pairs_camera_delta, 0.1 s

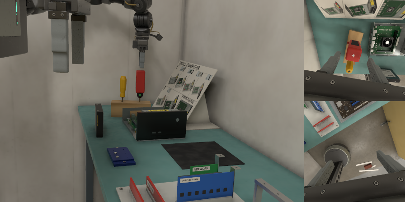R -131 -66 506, -4 98 22, 3 22 -98, 110. L -50 -174 1508, -4 98 21, 9 22 -97, 68. Base. Camera 411, 4 -98 -21

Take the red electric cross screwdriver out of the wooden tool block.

R: position x=+0 y=+0 z=+0 | L: position x=-2 y=+13 z=+7 | base forward=+0 left=+0 turn_left=+0.0
